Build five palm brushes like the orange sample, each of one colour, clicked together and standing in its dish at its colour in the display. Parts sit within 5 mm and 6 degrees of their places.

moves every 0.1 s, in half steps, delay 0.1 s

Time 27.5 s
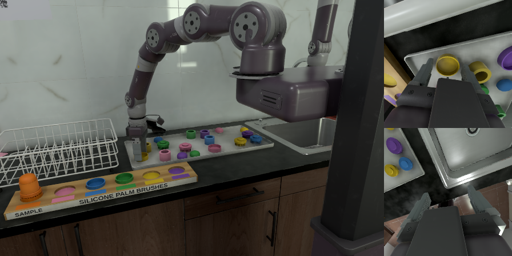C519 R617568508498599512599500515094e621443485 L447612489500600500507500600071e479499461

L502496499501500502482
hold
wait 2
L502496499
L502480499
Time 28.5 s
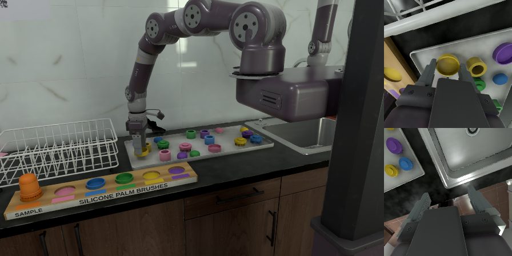C519 R617568508498599512599500515094e621443485 L447602488500600500509500600057e479485459

L521454427500526500500
L524470413497530499500
L524482407497530499500
L526496404497528499500
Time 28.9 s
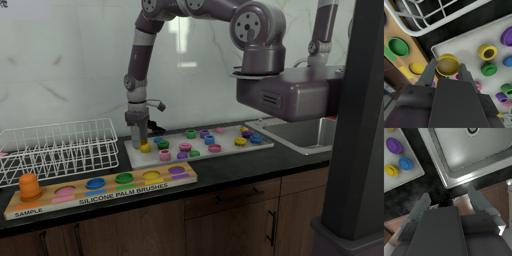C519 R617568508498599512599500515094e621443485 L451593474499600501525499597057e478474453

L524510407498526501500
L521520422500522500500
L517526441500516500500
L510526467
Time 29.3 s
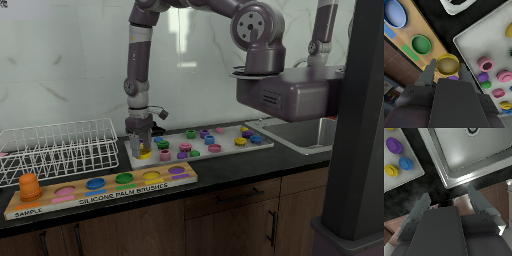C519 R617568508498599512599500515094e621443485 L456596454500600501544499590057e474472443

L504522488
L503512497
L502504499
hold
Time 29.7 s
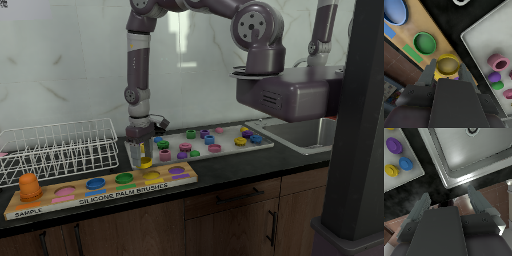C519 R617568508498599512599500515094e621443485 L457600451500600500546500589057e473474442

hold
hold
hold
L511500494
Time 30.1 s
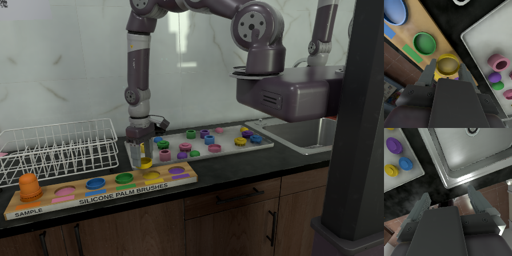C519 R617568508498599512599500515094e621443485 L457600451500600500546500589057e473475442

L519504487
L526506482
L528508484
L523512488
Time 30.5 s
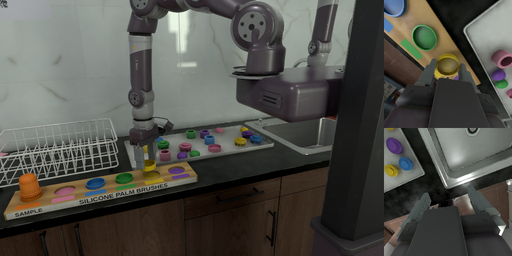C519 R617568508498599512599500515094e621443485 L461602448500600500546500589057e473475442

L518516490499500498500
L509518495
L503518497
L501516497
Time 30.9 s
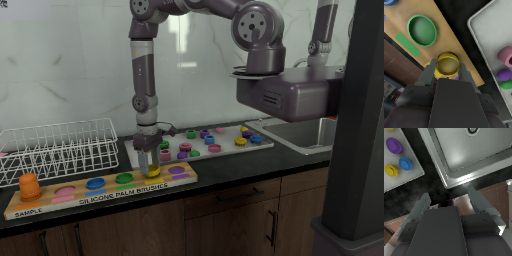C519 R617568508498599512599500515094e621443485 L463606447500600500546500589057e472479442

L502514499
L502510499
L502506499
hold
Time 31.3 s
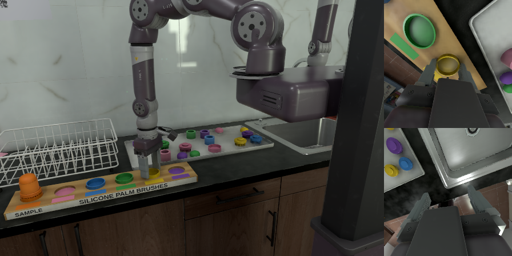C519 R617568508498599512599500515094e621443485 L463609447501600500546500589057e472482442

hold
hold
L501502497
Le504504499
L501504497
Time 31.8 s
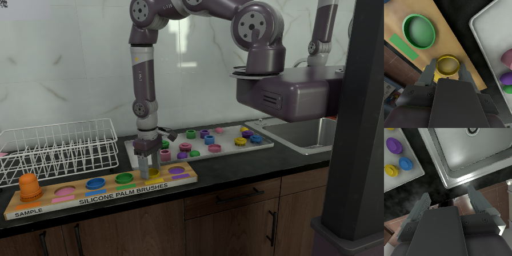C519 R617568508498599512599500515094e621443485 L463609447500600500546500589057e472482442

L502504499500500500514
hold
hold
hold
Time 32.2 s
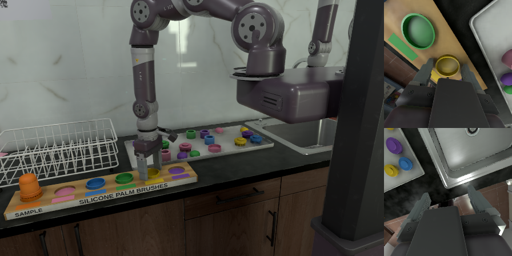C519 R617568508498599512599500515094e621443485 L463610447500600500546500589071e472483442

L504494499
L507476502501502502500
L515460512501506502500
L539464539501518504500
